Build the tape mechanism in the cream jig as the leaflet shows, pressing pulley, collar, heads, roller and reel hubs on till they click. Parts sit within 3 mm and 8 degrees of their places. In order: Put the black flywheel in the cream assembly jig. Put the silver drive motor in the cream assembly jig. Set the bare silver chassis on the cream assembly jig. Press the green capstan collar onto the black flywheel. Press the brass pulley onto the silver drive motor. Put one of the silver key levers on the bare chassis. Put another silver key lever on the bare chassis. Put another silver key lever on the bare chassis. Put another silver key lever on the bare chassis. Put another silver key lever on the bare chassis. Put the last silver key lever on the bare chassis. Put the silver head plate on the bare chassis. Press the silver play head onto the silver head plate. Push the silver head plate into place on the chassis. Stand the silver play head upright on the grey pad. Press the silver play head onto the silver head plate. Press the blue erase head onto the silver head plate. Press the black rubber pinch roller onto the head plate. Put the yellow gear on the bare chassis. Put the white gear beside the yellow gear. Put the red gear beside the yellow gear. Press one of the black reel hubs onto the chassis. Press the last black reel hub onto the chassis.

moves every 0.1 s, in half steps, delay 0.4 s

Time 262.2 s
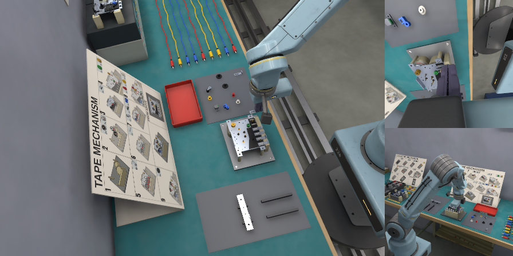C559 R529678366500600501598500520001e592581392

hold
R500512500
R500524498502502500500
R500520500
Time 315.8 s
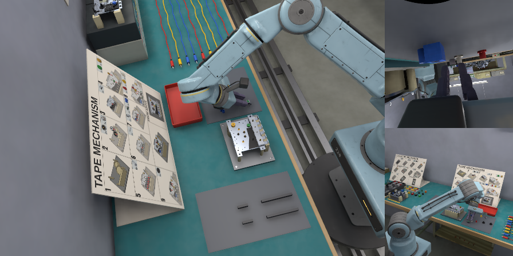C559 R522693386575564515481500598017e552620398

R510510502
R508506501
R506506501
R506506501
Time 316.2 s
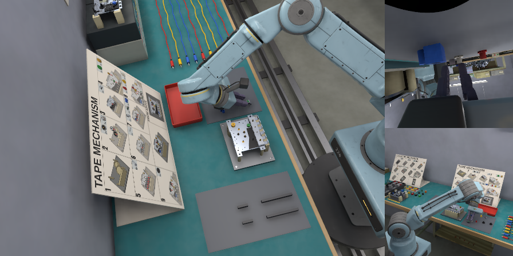C559 R523693386576564516480500598017e552620397

R504502503
R499500504500500500490
hold
hold
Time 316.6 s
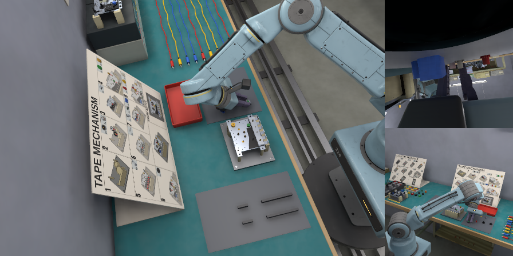C559 R524695386576564516480500598017e553621399

hold
hold
hold
hold
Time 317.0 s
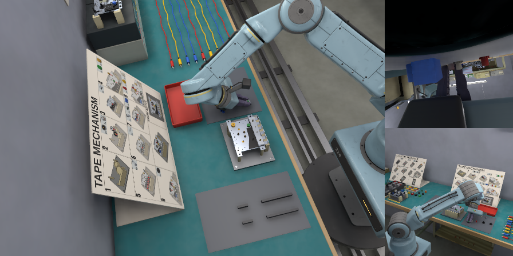C559 R524695387576564516480500598010e553621399

R500496500
R500490500500500502500
R500490500498500512500
R500492500496500522500
R502494502493500535500
R500494500492500545500
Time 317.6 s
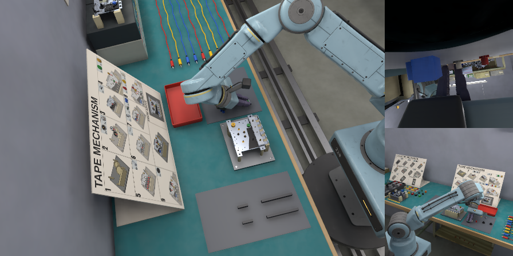C559 R524694387575564516480500598010e553620399

R502494500488500553500
R500494500487500559500
R502494502487502561500e600510576
R500496500487502561500
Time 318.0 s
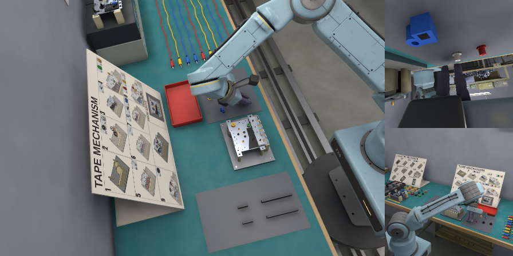C559 R525693387561578513480499598010e560618405

R500500500486500563500
R502500500487500561500
R502502502487500561500e599554559
R502504502487500559500e595550548
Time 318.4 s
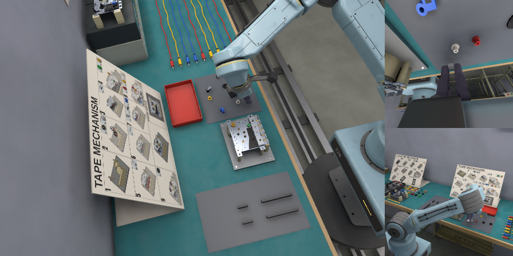C559 R525692387523597505480499598010e578617419

R500506500488500553500e584530532
R500504498490500545500e568510517
R502506500491500535500
R502504500494500523500e535512509
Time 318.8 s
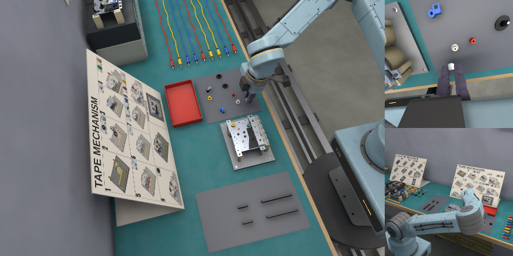C559 R525692387478597496480499598010e599625433

R500504500498500512500
hold
hold
hold
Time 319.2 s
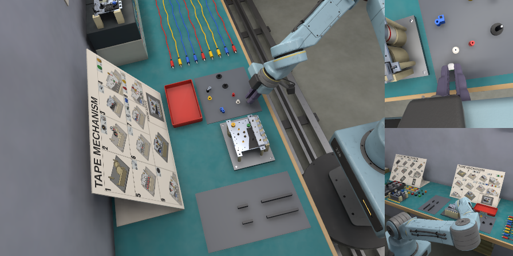C559 R525693387450586490481500598010e615630438

R500506500
R500510500
R500508500e496496497
R500506500e499486496
Re499490496
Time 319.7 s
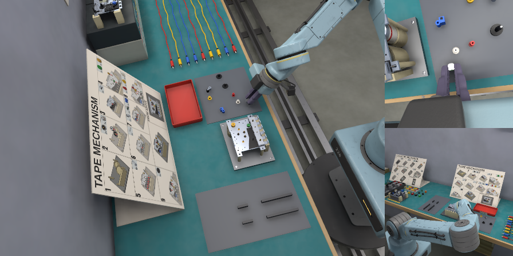C559 R525693387447584490481500598010e617630438

R500500500500500500508
R500500500
hold
hold
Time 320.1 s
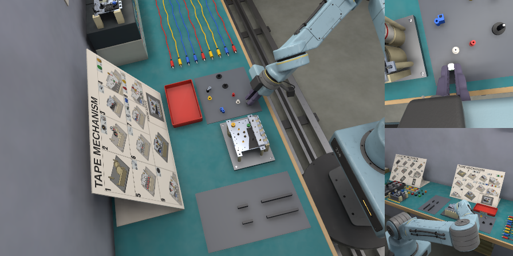C559 R525695387447584490480500598010e616629438

hold
hold
R500498498
R500496498500500498500
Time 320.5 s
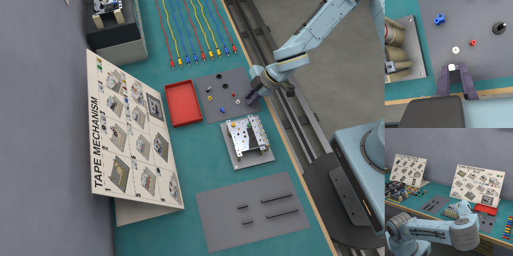C559 R525695387447584490480500598018e616629437

R500494498502502488500
R500494500505502474500
R498494500507502461500
R498496500509502451500
R500496500509502451500
R500496500509502453500
